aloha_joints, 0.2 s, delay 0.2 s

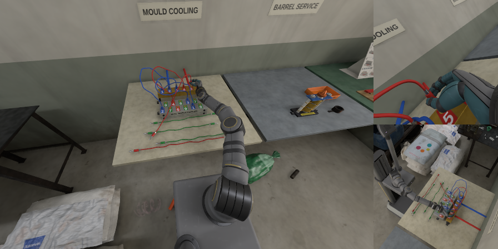R joints 28 83 61 48 -15 -14 40, 814 -9 154, 74 65 -13, 66 -75 -3, 8, tips 12 26 104, 19 47 105, 8 47 104. Torso joints 559. Base. Head -9 52. Camera 13 146 675, 62 -9 -78, -15 -99 0
[0.495, 1.455, 1.062, 0.841, -0.266, -0.238, 0.690, 0.10, 0.012, 0.026, 0.104, 0.019, 0.047, 0.105, 0.008, 0.047, 0.104, 0.559, 0.000, 0.000, 0.000, -0.149, 0.899]

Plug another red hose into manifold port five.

[0.493, 1.463, 1.066, 0.835, -0.275, -0.237, 0.692, 0.00, 0.017, 0.049, 0.095, 0.018, 0.038, 0.101, 0.004, 0.034, 0.097, 0.559, 0.000, 0.000, 0.000, -0.149, 0.899]
